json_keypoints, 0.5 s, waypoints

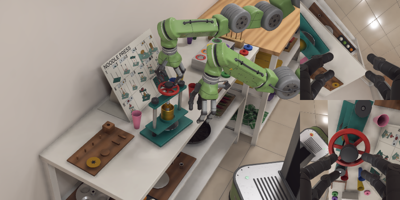R 656 -37 272, -9 -13 -99, 85 -53 0, 42, tips 19 -29 146, 18 29 147, -18 29 147, -18 -28 147. L 591 202 271, 17 3 -98, -14 99 0, 61, tips 18 38 147, 18 -38 147, -18 -38 147, -18 38 147. Base. Camera 956 1284 1216, -13 -78 -62, -99 15 1
{"right": {"points": [666.6, -21.2, 390.3, 629.8, -20.9, 272.0, 682.8, -53.6, 271.8], "thumb": [18.6, -29.4, 146.3], "index": [18.4, 28.9, 146.8], "middle": [-18.4, 28.5, 146.7], "ring": [-18.4, -28.2, 146.7]}, "left": {"points": [569.8, 198.7, 389.2, 585.0, 241.8, 271.1, 596.4, 161.9, 271.0], "thumb": [18.4, 38.5, 146.7], "index": [18.4, -38.2, 146.6], "middle": [-18.4, -38.1, 146.7], "ring": [-18.4, 38.5, 146.8]}, "base": [0.0, 0.0, 0.000]}

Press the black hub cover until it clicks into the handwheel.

{"right": {"points": [666.9, -21.6, 395.5, 628.8, -20.5, 277.5, 682.2, -54.0, 276.7], "thumb": [18.6, -29.8, 147.3], "index": [18.4, 29.0, 146.8], "middle": [-18.4, 29.1, 147.0], "ring": [-18.4, -28.2, 146.6]}, "left": {"points": [569.6, 199.7, 389.4, 584.7, 242.0, 271.1, 595.5, 162.1, 271.3], "thumb": [18.4, 38.9, 146.7], "index": [18.4, -37.6, 146.6], "middle": [-18.4, -37.5, 146.7], "ring": [-18.4, 38.1, 146.8]}, "base": [-0.1, -0.2, 0.000]}
